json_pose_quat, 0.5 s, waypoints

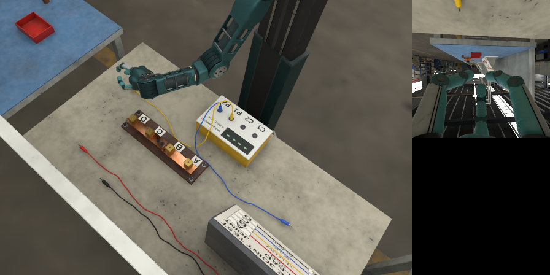R 498 -281 172, 30 -87 -40, 88 9 47, 24, tips 0 -25 152, 16 9 153, -16 9 153. Base. Camera 783 554 1228, -31 -34 -89, -78 62 4
{"arm": {"position": [0.498, -0.281, 0.172], "rotation": [0.515, 0.648, 0.528, -0.191], "gripper": 0.024, "thumb": [0.000, -0.025, 0.152], "index": [0.016, 0.009, 0.153], "middle": [-0.016, 0.009, 0.153]}, "base": [0.000, 0.000, 0.000]}

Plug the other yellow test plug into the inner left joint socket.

{"arm": {"position": [0.485, -0.272, 0.157], "rotation": [0.426, 0.461, 0.728, -0.276], "gripper": 0.025, "thumb": [0.000, -0.025, 0.153], "middle": [-0.015, 0.009, 0.153]}}
